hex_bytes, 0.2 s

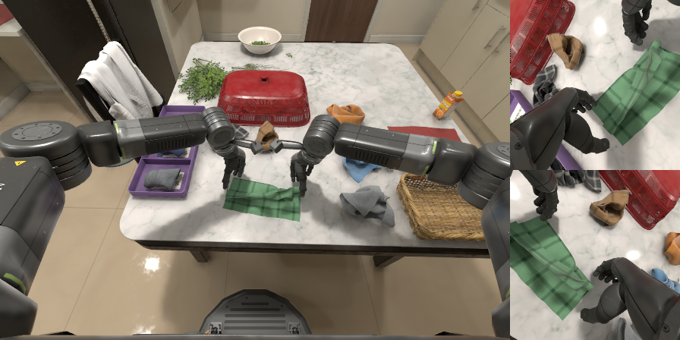R 133 580 374, 3 90 -43, -8 43 90, 69, tips 15 5 124, 21 89 125, 4 89 125, -13 90 121, -27 90 109. L -72 583 399, -18 90 -39, -38 -43 -82, 69, tips 15 -5 124, 21 -89 126, 4 -89 126, -13 -89 122, -28 -92 108. Base. Head 0 52. Camera 642, 0 80 60, 100 0 0

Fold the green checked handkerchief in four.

8078138918008008004608008008008008008008008008008008008008008008008027E188980180780E46B800800800800800800800800800800800800800800800800800800800800
